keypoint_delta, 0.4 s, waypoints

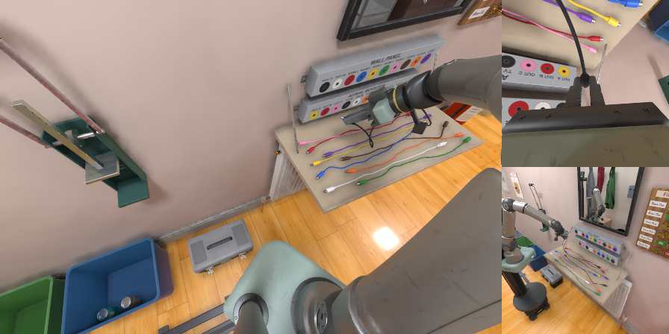R 304 416 429, -47 81 35, -62 -2 -78, 12. Camera 1477, 0 85 52, 100 0 0

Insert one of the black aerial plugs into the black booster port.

R549548543524501513531502539
